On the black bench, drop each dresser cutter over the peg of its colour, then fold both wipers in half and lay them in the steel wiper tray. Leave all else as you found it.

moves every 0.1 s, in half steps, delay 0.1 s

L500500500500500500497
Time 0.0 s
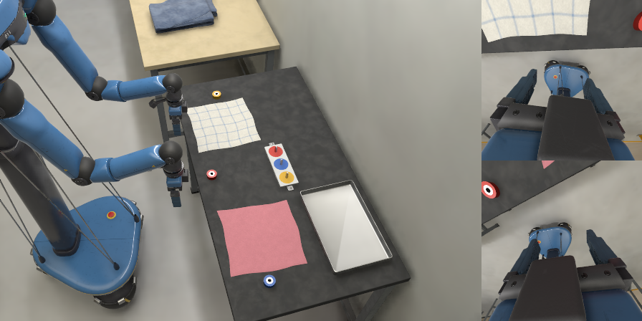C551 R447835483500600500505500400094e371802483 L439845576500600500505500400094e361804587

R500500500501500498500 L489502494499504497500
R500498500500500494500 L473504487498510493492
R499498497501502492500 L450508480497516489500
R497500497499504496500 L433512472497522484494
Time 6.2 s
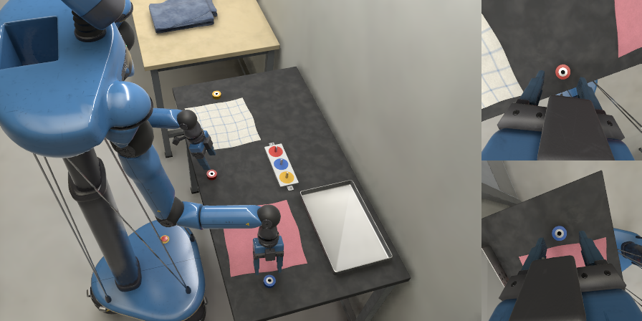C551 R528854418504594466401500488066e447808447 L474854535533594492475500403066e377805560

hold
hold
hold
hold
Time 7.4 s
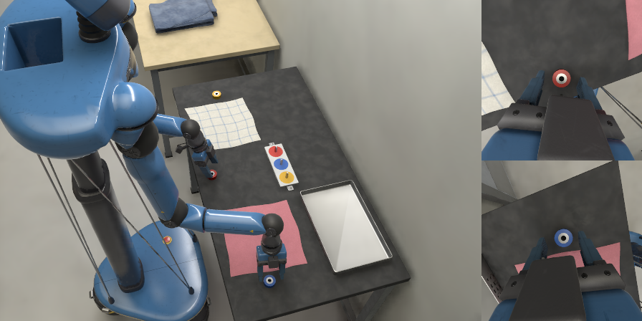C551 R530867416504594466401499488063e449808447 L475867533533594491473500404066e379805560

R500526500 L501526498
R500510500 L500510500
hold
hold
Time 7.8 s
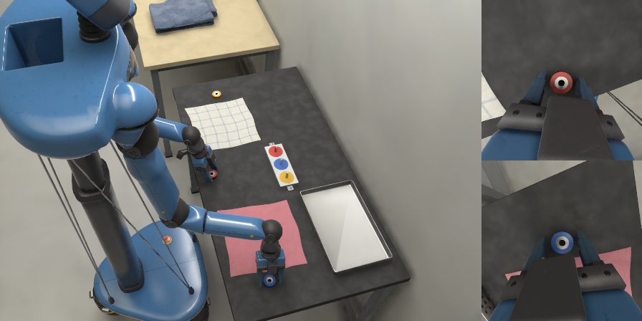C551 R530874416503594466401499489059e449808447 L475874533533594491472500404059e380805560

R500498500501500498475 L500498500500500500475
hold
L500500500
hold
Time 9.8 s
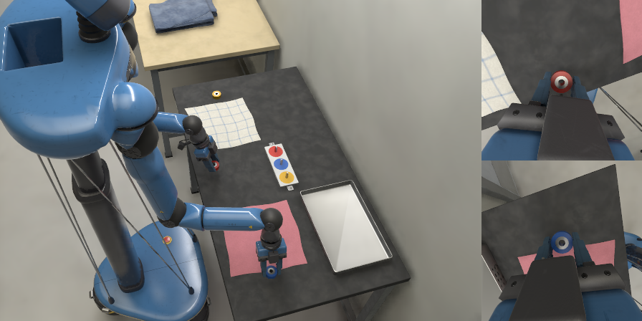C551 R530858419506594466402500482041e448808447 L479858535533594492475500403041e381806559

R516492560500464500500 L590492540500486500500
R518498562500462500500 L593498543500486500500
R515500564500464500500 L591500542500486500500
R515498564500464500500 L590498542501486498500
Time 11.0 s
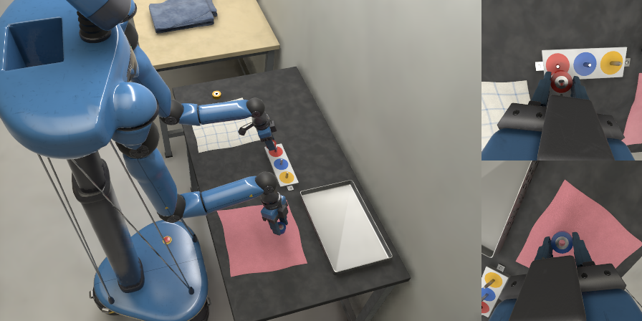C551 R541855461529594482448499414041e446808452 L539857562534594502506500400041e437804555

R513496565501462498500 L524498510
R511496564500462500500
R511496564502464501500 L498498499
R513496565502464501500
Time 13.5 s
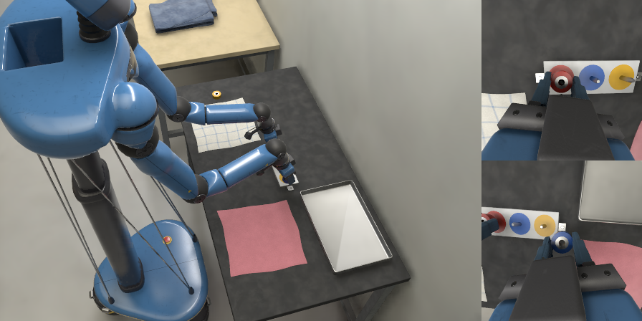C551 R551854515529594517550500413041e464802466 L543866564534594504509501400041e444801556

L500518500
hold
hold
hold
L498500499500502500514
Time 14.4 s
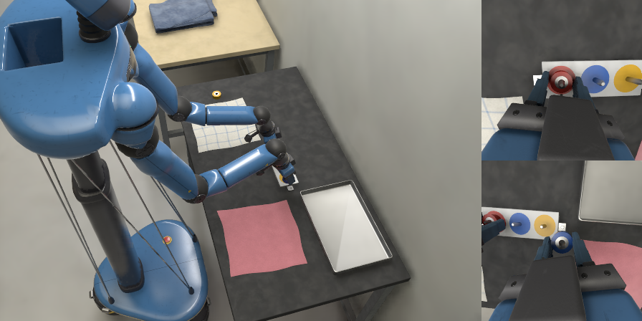C551 R551854515530594517550500413041e464802466 L543870564534594504508501400055e445800556

L498496499
L498474499
R499496504 L497450501
R497486522500496500500 L492436510500494500500
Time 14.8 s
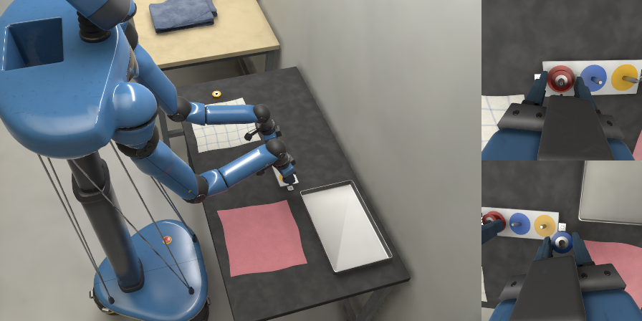C551 R551854516529594517550500413041e464802466 L543866564534594504508501400054e444801556

R494474544500492500500 L484434522500488500500
R492460569500488500500 L469454543500478500500
R491452587500484500500 L455476561500468500503
R491448594500484500500 L451484568500464500500
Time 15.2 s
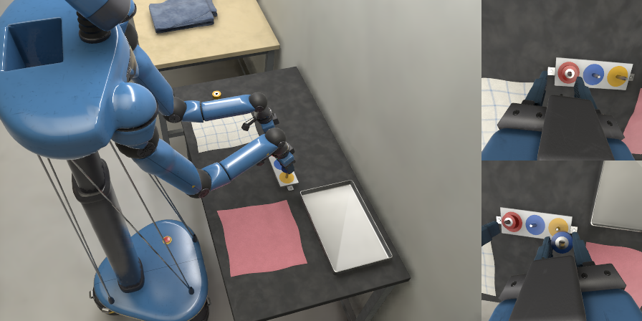C551 R550847527528594519556500417041e467800470 L538854571534594508521501402054e440802556

R489450591500484500500 L450486570500464500500
R491458573502486501500 L448486569500464500500
R494468551502490501500 L449484567500462500500
R498482527 L449484566500462500500
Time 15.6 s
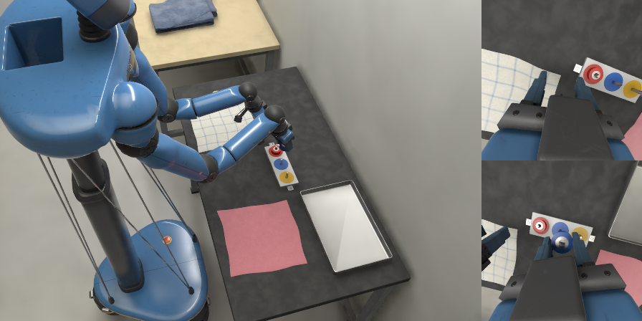C551 R548837545526594522565500424041e472795480 L527851587531594517547500412057e432805559

L447486567499464502500
L449484567500464500500
L449484567502464501503
L447486567501464503500
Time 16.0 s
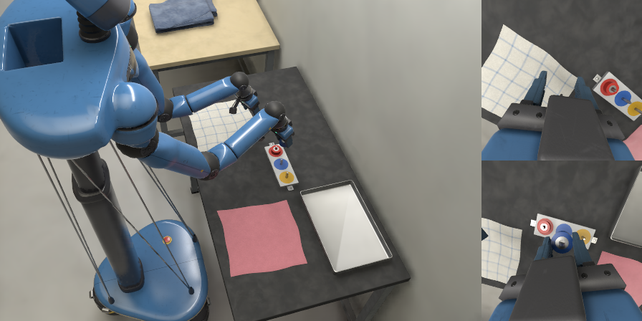C551 R548836547526594522566500424041e473793482 L516847602525594524570500428057e427806560

L449484567500464500504
L449484567500464500500
L449484567502464501505
L449484567502462501500
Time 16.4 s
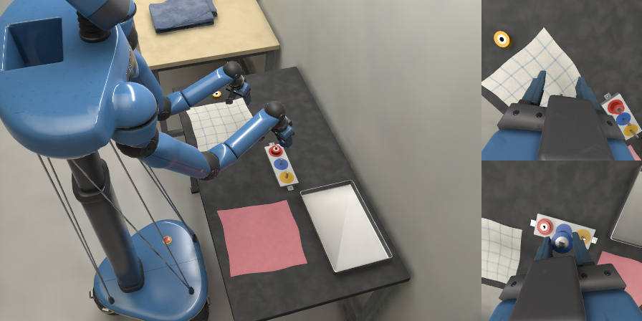C551 R548836547526594522566500424041e473793482 L504844617517594530587500450062e425807563

L447482567500462500500
L447482567500464500500
L447484565500464500500
L447486565500464500500
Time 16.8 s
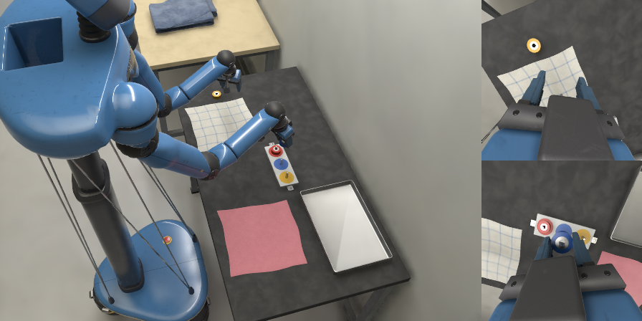C551 R548836547526594522566500424041e473793482 L492840632508594533597500477062e425806566

L447484565502464501503
L447484565501464503500
L449484561499466502500
L458486552500472500500
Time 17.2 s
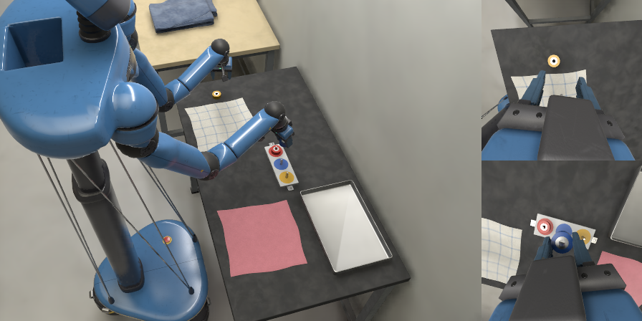C551 R548836547526594522566500424041e473793482 L481837647498594534600500505066e426805572

L469490536502478501500
L484494518502488501500
L494498504
L500500500500500500500
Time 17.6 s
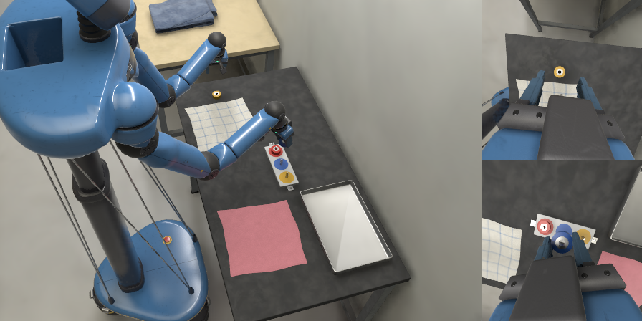C551 R548836547526594522566500424041e473793482 L475836654494594534598500518065e427803577

hold
R498500499
R498508499e500510500 L500508500e500510500
R500522500e500524500 L500524500e500524500
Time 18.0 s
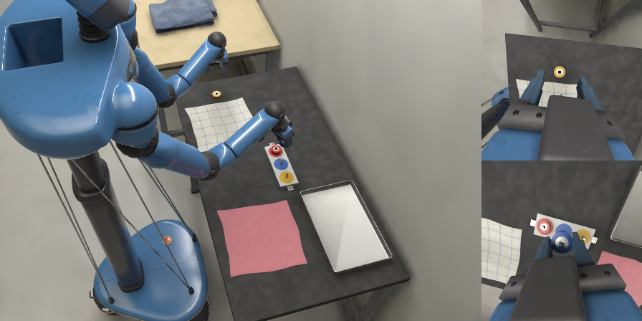C551 R548836547526594522565500424041e473793482 L475836654494594534598500518065e427803577

R500538500e500536500 L501538498e500536500
R500548500e500540500 L501548498e499542497
R500550500e498542499 L500550500e499542497
R500542500e500540500 L500544500e498540499
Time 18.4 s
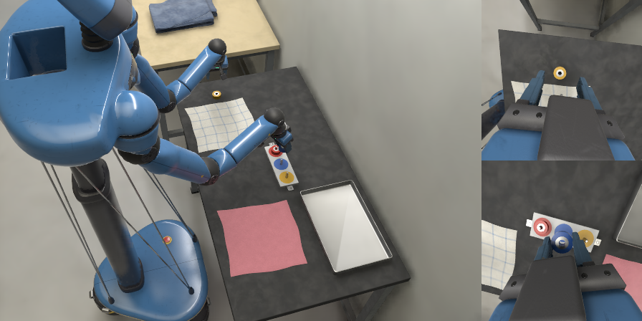C551 R548846547525594522566500424041e473800482 L475845653494594534598500518065e427810576

R498536499e500540500 L498538499e500540500
R498534499e500540500 L498536499e500540500
R500534500e500540500 L498534499e502540501
R500524500e501538503 L500524500e503538503
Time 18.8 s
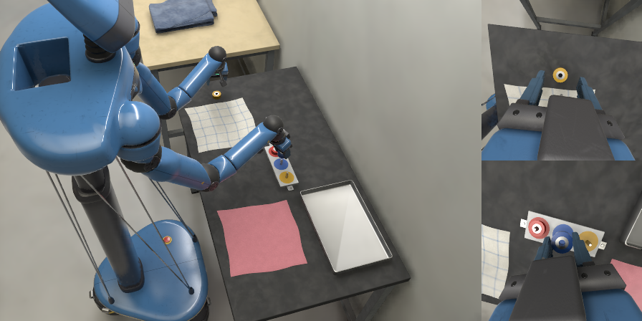C551 R548855547525594522566500424041e473809482 L475854654494594534598500518065e427819576

R500510500e502522501 L500510500e503522503
hold
hold
hold
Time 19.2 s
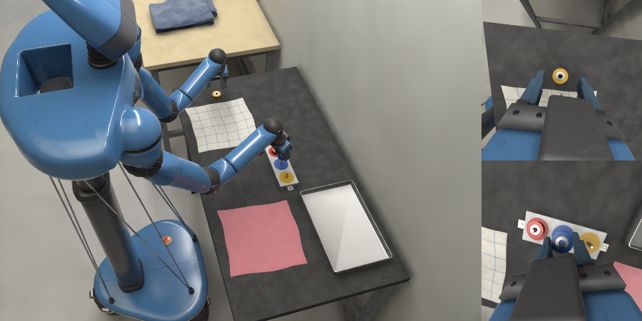C551 R548857547526594522566500424041e473814482 L475857654494594534598500518065e427824577

hold
R498518499 L500518500
R497536501499500497500 L501540498500500500497
R497542501 L499556497
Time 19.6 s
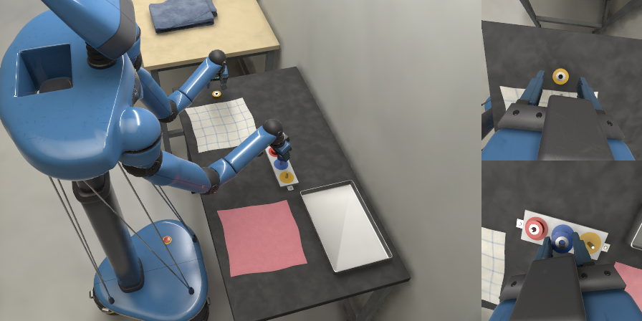C551 R548860547526594522565500424041e473814482 L475859654494594534598500518065e427824576

R498538499 L499562497500500500494
R500534500 L498554499
R500532500 L500538500
R500518500 L500522500
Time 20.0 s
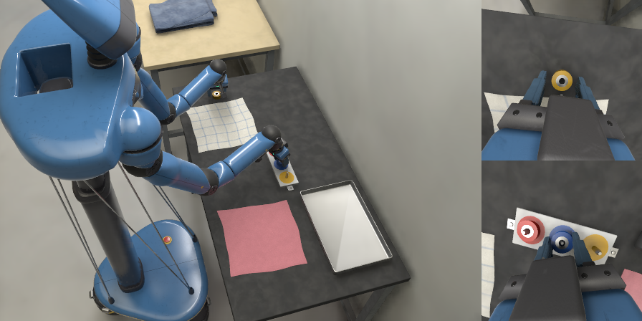C551 R547868548526594522566499424041e472815482 L475872653493594534598501518059e426825575

R499504497 L501510498
R499500497
hold
L498498499500500500475
hold
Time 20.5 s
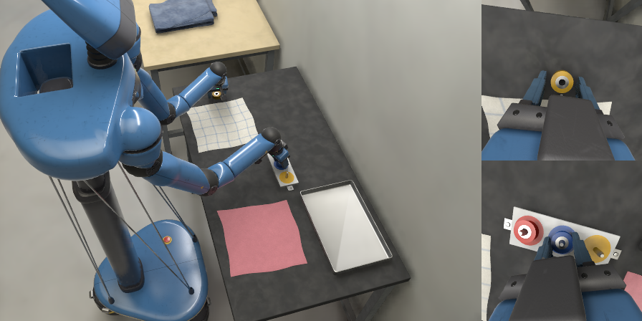C551 R547870547527594522566499424041e472815482 L475874653493594534598500518059e425825574

hold
hold
hold
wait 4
L500500500
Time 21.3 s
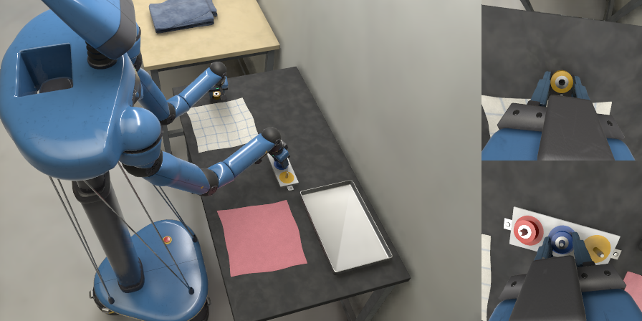C551 R547870547527594522565499424041e472815482 L475874653493594534598500518042e425825574

hold
hold
R500500500500500500514 L500476500500500500490
R500500500499500502513 L501448498
L508428490500506500500
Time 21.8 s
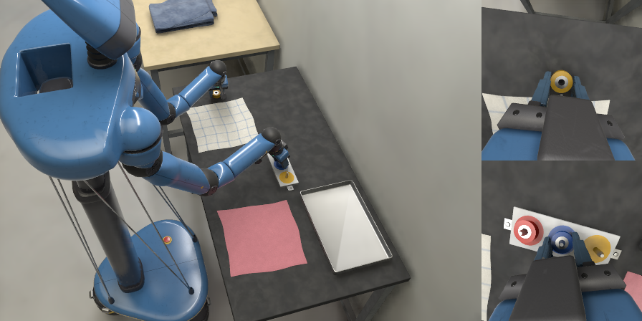C551 R547870547526594522565499424041e472815482 L475870653494594534598500518042e425825574

L516424476500512500500
L531446455500520500500
R500494500 L544476434500530500500
R500476500 L550494424500534500500
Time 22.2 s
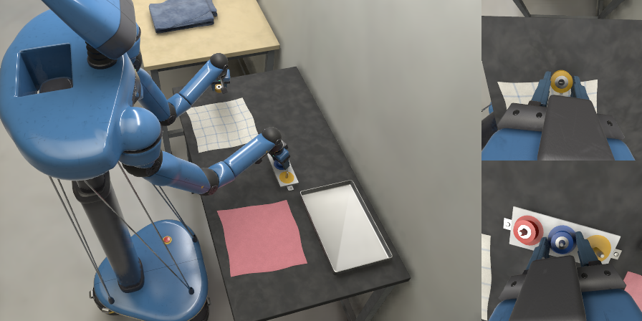C551 R547870547526594522565500424054e472815482 L480857646498594535600500506041e426825573

R499454497 L551498422500534500500
R499440491 L551500420500536500500
R497438478498498499500 L551500420498536499500
R492458447496494501500 L551500422498536499500
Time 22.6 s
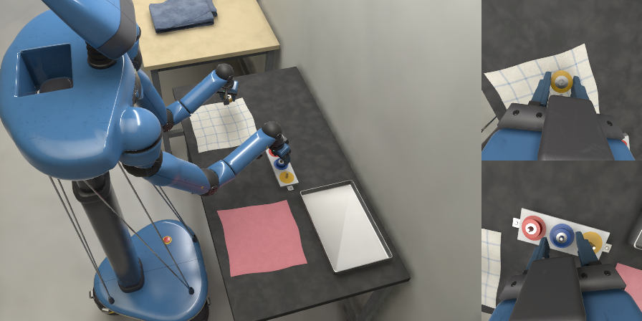C551 R547860546526594522566499425054e472815482 L492857628507594534598500479041e425827566

R489482419491490503500 L551500420500536500500
R487494405490488505500 L551500420500536500500
R484498400491488503497 L551500420500536500500
R485500398489488503497 L551500420498536499500
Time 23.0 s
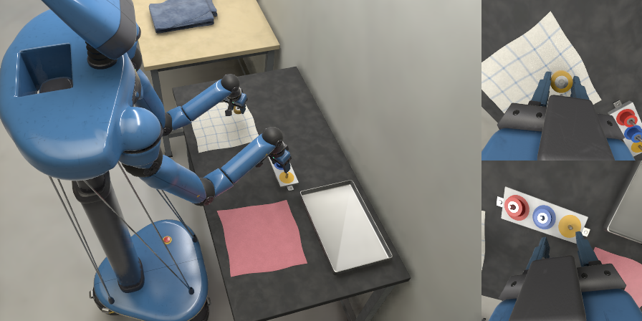C551 R545855528523596518571496430054e469819474 L503857610516594531588501453041e425828562

R485498398488488505500 L551500420498536499500
R484498400488488505500 L551500420500536500500
R484498400489488503500 L551500420500534500500
R485498398489488503500 L551498420498534499500
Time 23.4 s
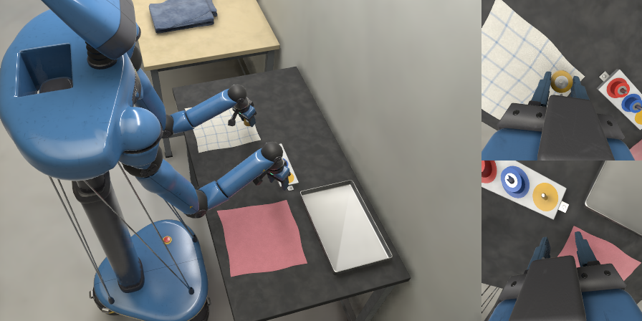C551 R541854506519597512578493437051e464824465 L515857592523594525572501430041e427828559

R485498398488488505500 L549498419498536499500
R486498399488488505500 L549500419498536499500
R487498403491488503500 L549500419500536500500
R488498420491490503500 L549500419500536500500
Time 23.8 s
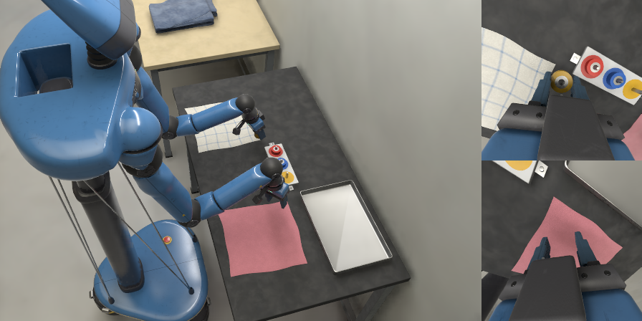C551 R538854484516598507583490446051e459826458 L526857574529594518550501414041e432826556

R491500443493494502500 L549498419498536499500
R497500472496496501500 L549498419498536499500
L549500419498536499500
R500500500 L549500421500536500500
